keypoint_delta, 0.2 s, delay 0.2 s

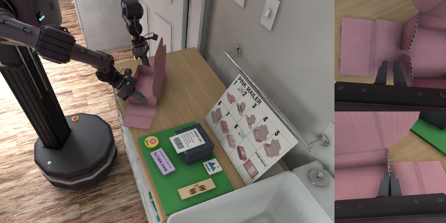R -105 847 844, 75 65 -14, -18 0 -98, 2. L -103 854 1091, 26 95 -20, -18 -16 -97, 12. Base. Camera 885, 0 74 67, 100 0 0

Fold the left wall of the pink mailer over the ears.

R499506500500499494501499503 L575485558458516530460508543 B500500500
